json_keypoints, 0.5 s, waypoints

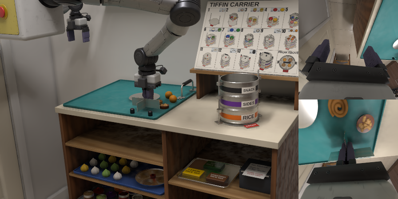R 385 -255 52, 0 0 -100, 11 -99 0, 2. L 559 300 238, 0 0 -100, 0 -100 0, 94. Base. Camera -860 -1215 532, 76 58 -29, 60 -80 -5
{"right": {"points": [384.7, -255.1, 171.7, 383.4, -244.4, 51.7, 385.7, -265.9, 51.7]}, "left": {"points": [558.9, 300.5, 358.5, 558.8, 243.5, 238.5, 558.7, 357.5, 238.5]}, "base": [0.0, 0.0, 0.000]}

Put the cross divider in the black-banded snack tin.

{"right": {"points": [400.5, -323.6, 261.5, 401.0, -313.5, 141.5, 400.5, -333.8, 141.5]}, "left": {"points": [559.1, 299.8, 358.5, 559.1, 242.7, 238.5, 559.0, 356.7, 238.4]}, "base": [-0.1, 0.0, 0.000]}
